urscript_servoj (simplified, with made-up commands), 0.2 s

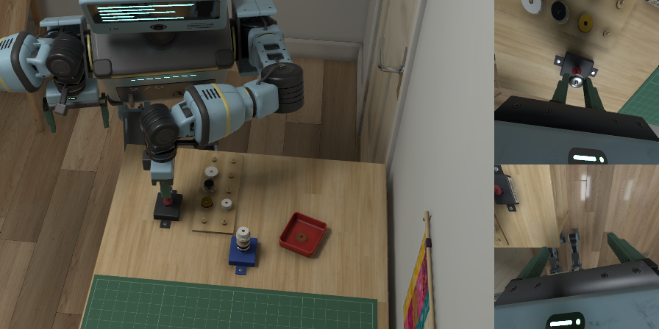R joints 160 49 -83 118 -54 106 -104, 379 -207 176, 0 0 -100, 0 -100 0, 110. L joints 147 7 -92 80 -70 95 -24, 517 -22 84, 0 0 -100, 99 -12 0, 28. Torso joints 257. Base. Camera 1732 -6 1560, -65 9 -76, 13 99 1
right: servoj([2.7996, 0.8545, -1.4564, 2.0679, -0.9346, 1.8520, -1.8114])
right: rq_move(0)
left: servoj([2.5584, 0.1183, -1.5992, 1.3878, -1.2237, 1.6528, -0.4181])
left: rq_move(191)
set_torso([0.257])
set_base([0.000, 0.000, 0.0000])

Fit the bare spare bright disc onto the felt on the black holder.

left: servoj([2.5413, 0.1203, -1.5907, 1.3948, -1.2414, 1.6542, -0.5776])
left: rq_move(254)
